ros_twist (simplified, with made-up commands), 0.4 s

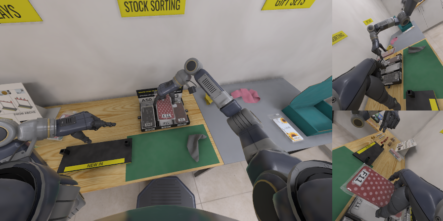R 508 13 189, -2 11 -99, -16 98 11, 60, tips 15 -5 125, 15 95 126, 6 45 63, -10 42 56, -22 42 51. L 308 260 242, 16 -26 -95, -51 81 -30, 71, tips 15 13 123, 15 -104 124, 6 -44 74, -10 -41 66, -21 -39 59. Base. Head 0 53. Camera 107 1 656, 60 0 -80, 0 -100 0

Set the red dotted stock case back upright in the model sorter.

right_twist: {linear: {x: 0.042, y: 0.002, z: -0.077}, angular: {x: -0.23, y: -0.04, z: 0.02}}
right_gripper: {position: 0.044}
right_thumb: {thumb_x: 0.000, thumb_y: 0.000, thumb_z: 0.000}
right_index: {index_x: 0.000, index_y: 0.000, index_z: 0.000}
right_middle: {middle_x: 0.000, middle_y: 0.000, middle_z: 0.000}
right_ring: {ring_x: 0.000, ring_y: 0.000, ring_z: 0.000}
right_little: {little_x: 0.000, little_y: 0.000, little_z: 0.000}
left_twist: {linear: {x: -0.053, y: 0.081, z: -0.046}, angular: {x: 0.48, y: 0.34, z: 0.26}}
left_gripper: {position: 0.071}
left_thumb: {thumb_x: 0.000, thumb_y: 0.000, thumb_z: 0.000}
left_index: {index_x: 0.000, index_y: 0.000, index_z: 0.000}
left_middle: {middle_x: 0.000, middle_y: 0.000, middle_z: 0.000}
left_ring: {ring_x: 0.000, ring_y: 0.000, ring_z: 0.000}
left_little: {little_x: 0.000, little_y: 0.000, little_z: 0.000}
cmd_vel: {linear: {x: 0.000, y: 0.000}, angular: {z: 0.000}}
head: {pan: 0.00, tilt: 0.00}
